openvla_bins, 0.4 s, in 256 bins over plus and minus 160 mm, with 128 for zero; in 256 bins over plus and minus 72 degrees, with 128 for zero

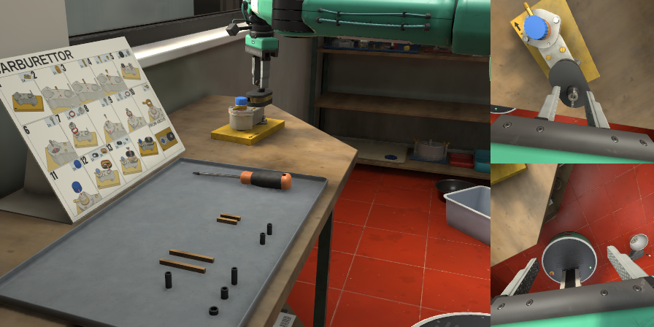R 336 -330 1328, -1 94 34, 60 -27 75, 110. L 42 -222 1403, -1 94 35, -39 -32 86, 39. Base. Camera 404, 1 -94 -34

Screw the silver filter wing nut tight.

128 128 128 128 128 128 255 127 128 128 128 128 128 8 128 128 128
